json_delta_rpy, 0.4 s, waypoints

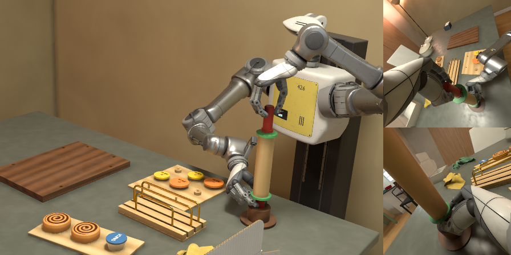R 620 338 63, -13 87 -47, 99 14 -3, 14, tips 15 27 134, 17 66 136, 7 49 68, -11 45 61. L 619 343 351, -6 4 -100, -78 62 7, 21, tips 15 -31 134, 25 -68 135, 7 -68 135, -11 -63 132. Base. Camera 1722 1375 822, -59 -73 -34, -79 61 5

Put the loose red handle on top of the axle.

{"right": {"position": {"x": 0.5, "y": -0.5, "z": -0.1}, "rotation": {"roll": 0.0, "pitch": 0.0, "yaw": 0.1}, "grip": 0.00, "thumb": {"thumb_x": 1.1, "thumb_y": 15.6, "thumb_z": -3.1}, "index": {"index_x": 2.0, "index_y": -14.3, "index_z": -4.5}, "middle": {"middle_x": -0.1, "middle_y": 0.1, "middle_z": -0.3}, "ring": {"ring_x": 0.0, "ring_y": 1.8, "ring_z": -0.8}}, "left": {"position": {"x": -0.5, "y": -3.1, "z": -1.0}, "rotation": {"roll": 5.7, "pitch": 6.9, "yaw": -49.5}, "grip": 0.06, "thumb": {"thumb_x": 0.9, "thumb_y": -14.6, "thumb_z": -3.7}, "index": {"index_x": -1.0, "index_y": 7.3, "index_z": -2.1}, "middle": {"middle_x": 0.0, "middle_y": 3.4, "middle_z": -1.0}}}
